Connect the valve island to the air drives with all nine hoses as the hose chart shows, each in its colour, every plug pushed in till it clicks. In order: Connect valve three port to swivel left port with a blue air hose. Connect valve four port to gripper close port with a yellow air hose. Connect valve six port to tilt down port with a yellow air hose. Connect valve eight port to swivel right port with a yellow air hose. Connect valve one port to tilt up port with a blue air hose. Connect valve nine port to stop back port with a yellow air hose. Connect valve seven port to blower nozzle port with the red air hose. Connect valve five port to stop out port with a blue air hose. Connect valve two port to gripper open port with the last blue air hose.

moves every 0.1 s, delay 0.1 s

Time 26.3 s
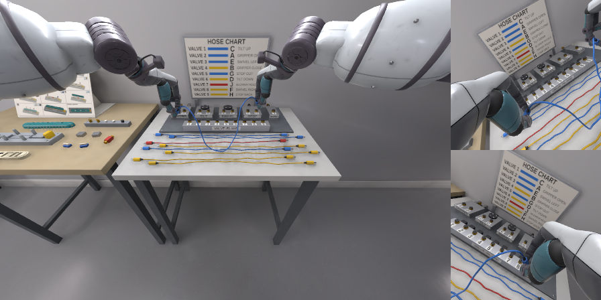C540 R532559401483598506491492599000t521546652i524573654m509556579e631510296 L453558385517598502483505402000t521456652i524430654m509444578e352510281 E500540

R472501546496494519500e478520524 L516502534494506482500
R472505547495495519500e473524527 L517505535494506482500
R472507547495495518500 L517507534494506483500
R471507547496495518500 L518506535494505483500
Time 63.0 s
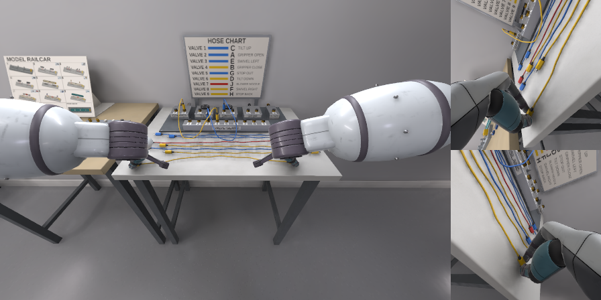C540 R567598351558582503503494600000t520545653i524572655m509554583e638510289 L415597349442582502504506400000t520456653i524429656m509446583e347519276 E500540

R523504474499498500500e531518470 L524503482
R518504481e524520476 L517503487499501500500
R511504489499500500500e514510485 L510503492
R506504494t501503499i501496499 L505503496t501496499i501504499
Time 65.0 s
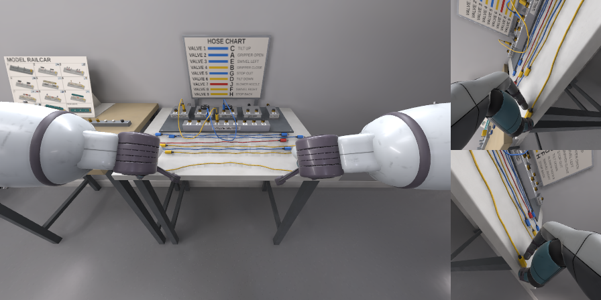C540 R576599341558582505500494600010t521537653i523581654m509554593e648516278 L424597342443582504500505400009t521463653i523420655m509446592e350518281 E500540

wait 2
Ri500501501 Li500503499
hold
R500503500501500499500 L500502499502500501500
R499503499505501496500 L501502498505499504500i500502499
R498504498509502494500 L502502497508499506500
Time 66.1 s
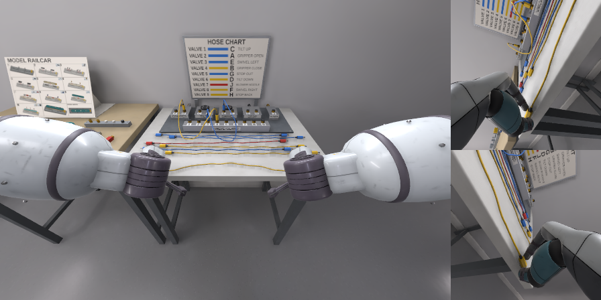C540 R575601340568572518502475597009t521537653i523580655m509554593e640520290 L425599341433572517501524403008t521463653i524422655m509446592e358521290 E500540

R495504497509501493500e475495525 L503505497509498507500i500499500e532481528
R497504497507501494500t500501500i500499500e461466530 L502503498507499506500t500497500i500503500e542460529
R500501498504501496500i500499500e466464522 L500500498504499504500t500496499i500504499e534465520
R501499498t501506499i501494499m500500499 L499499497t501492498i501508498m500500498
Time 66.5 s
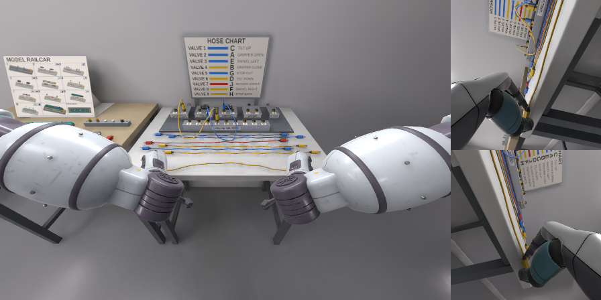C540 R574601338573563525500463593009t521538653i523579655m509554593e630514297 L425599339427563525500537407008t521462653i524422655m509446592e369512299 E500540

R500500498t500501500i500499500m499500500 Lt500499500i500501500m500500501
Rt500501500i500499500
Rt501507498i501493498m500500498 Lt500499500i500502500m499500500
R500500500500500500500t500499500i500500501m501500500 L500500500t501492498i502509498m500500496
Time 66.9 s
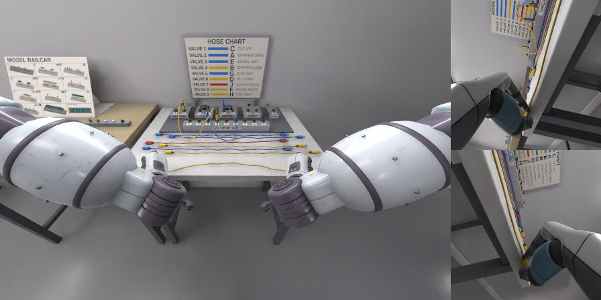C540 R574601338575562525500462593005t521540653i524576654m508554593e627510300 L425599339426562525500537407003t521459653i524425655m509446593e372509301 E500540

Rt500498501i500503501m500500501 Lt502484495i503516495
Rt500504499i500496499m500501500 Lt502478493i503521492m500500496
Rt501516496i502485495m500500496 Lt503479493i503520492m500500496
Rt502523492i504478492 Lt504479493m500500496
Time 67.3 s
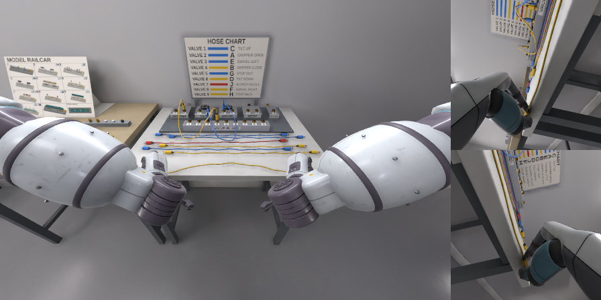C540 R574601338575562525500462593001t522543652i524574654m508555592e627510300 L425599339425562525500537407000t520456652i524429654m509446588e372509301 E500540

Rm500500496 Li504520492m500500496
Rm500500496 Lm500500496
Rt505519494m500500496 Li503520492m500500496
Rm500500496
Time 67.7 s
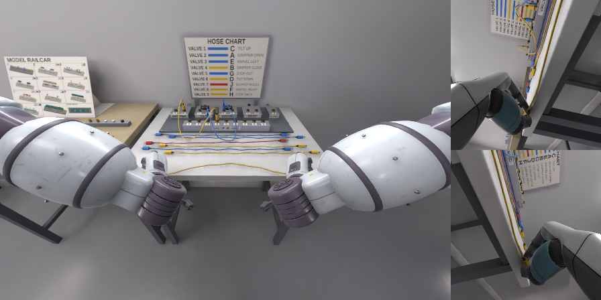C540 R574601338575562525500462593000t519546652i525572654m509555587e627510300 L425599339425562525500537407000t520456652i526429654m509446583e372509301 E500540

Rm500500496 Lt506479493m500499497
hold
Rm500500496
R499497501498500501500e502495497 L501496501499500499500
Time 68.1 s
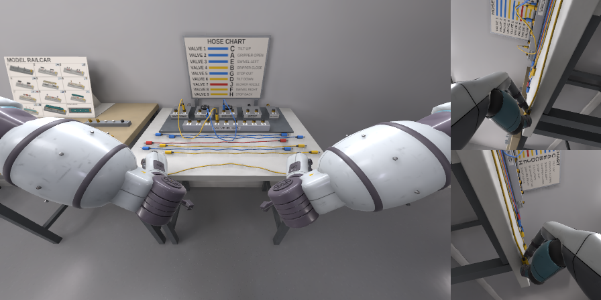C540 R574601338575562525500462593000t520546652i525572654m509555582e627510300 L425599339425562525500537407000t520456652i525429654m509445579e372509301 E500540

R497492502497499503500e506490492 L503491502497501497500e495490492
R494483504495498506500t506519493m500501499e518493482 L505484505495502495500
R492477507493497508500e526497475 L507478508494502492500e478492478
R490474513493496511500e528499472 L510474516494503489500e470501472
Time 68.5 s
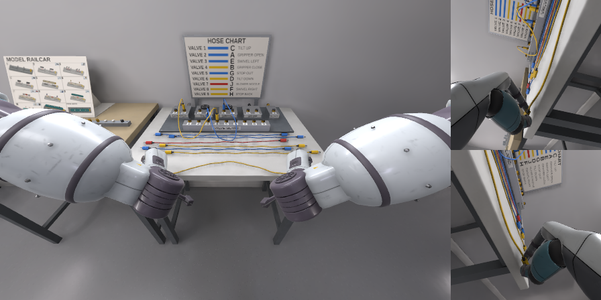C540 R573597339572566523501466594000t520546652i525572654m509555579e630507296 L427595340428566523500533406000t520456653i525429654m509445579e370505297 E500540

R486473519493495513500e529505471 L511474525494504486500t507479492i503519492e469509472
R483473525494494516500 L511474534495505484500e473512474
R483474529495494517500 L512475539496505483500e478506478
R482474530495493518500e517506480 L513475541496506482500e484501482
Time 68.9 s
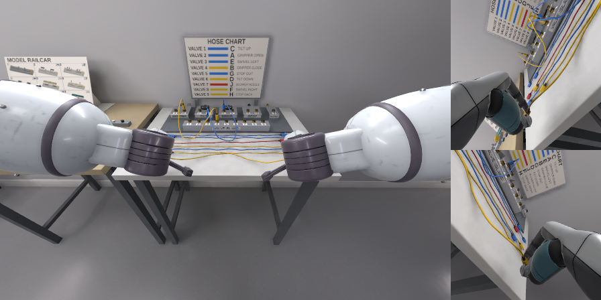C540 R565585348554582519499477597000t520546652i526572654m509556579e642507283 L433584352446582519501524403000t520456652i525429654m509445579e357507285 E500540

R482474530495493519500t507519493e517514484 L513475541496506481500e488499484
R484474530495494519500 L513475542497505481500e492501490
R483474531496494518500 L513476542497505481500e495501494
R482475531496493518500 L512477542497506481500e497503497
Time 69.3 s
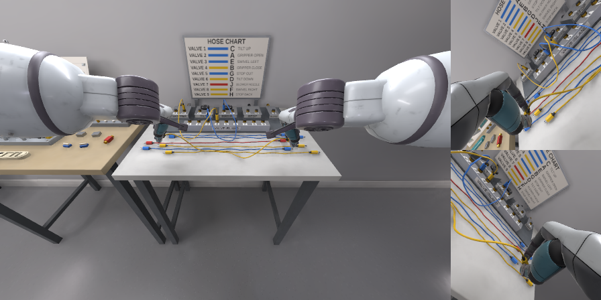C540 R557575361529594516495485599000t521545652i526572654m509556579e646509279 L439574370470594517499517401000t520456652i525429654m509445579e354507281 E500540

R482475531495493518500 L512477542497506481500e501501501
R483475531495494519500 L513478542497505481500
R482476531495494519500 L513477543497505481500t508479493i503519493
R482481531495494518500 L513481543496505482500
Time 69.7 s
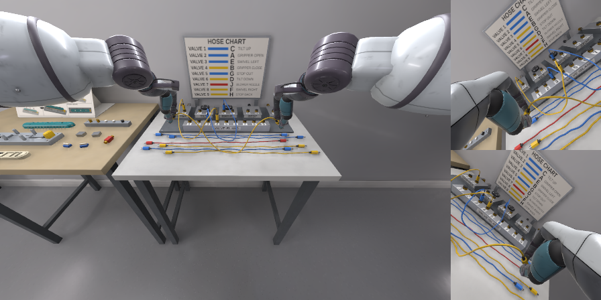C540 R549566372506599511490490599000t521545652i526572654m509556579e646509279 L446565385494599513496512401000t520456652i525429654m509445579e355507283 E500540

R481485533495494518500 L513485544496505482500e512506516
R481492534495494518500 L514492545496505481500e514510519
R481499534495493518500 L515499545496505481500e516516522
R479504534494493518500 L515503546496505482500
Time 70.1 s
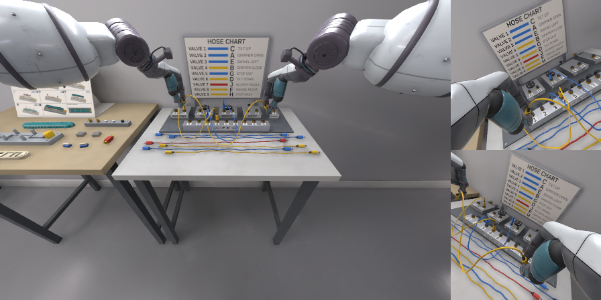C540 R539559387477597500482495598000t521545652i526572654m509556579e641513286 L454558406524597504490506401000t522456653i524429654m509445579e362511293 E500540

R479507535494494518500 L515505546496505482500
R479508535494494518500t507519493e482523524 L516507546495505482500
R479508534494494518500 L516507546495505482500
R479508534494494518500 L517506546495504482500
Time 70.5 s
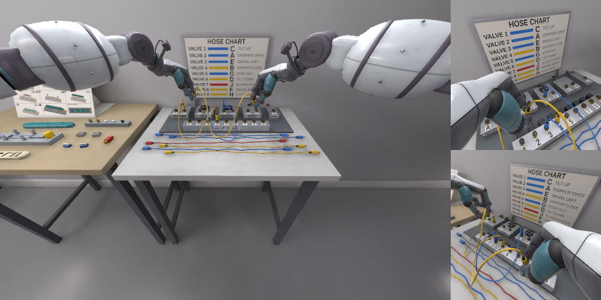C540 R529561401454588488473499596000t522545652i526572654m509556579e633523297 L461559425548587493482502402000t523456653i524429654m509445579e375524306 E500540

R479510534494494517500 L516508545495504483500
R480512531494495516500e472532525 L515512540496504485500e551528531
R483516525495496513500 L513517533497503488500e549523526
R488521517497498508500 L510521522498502492500e537520516
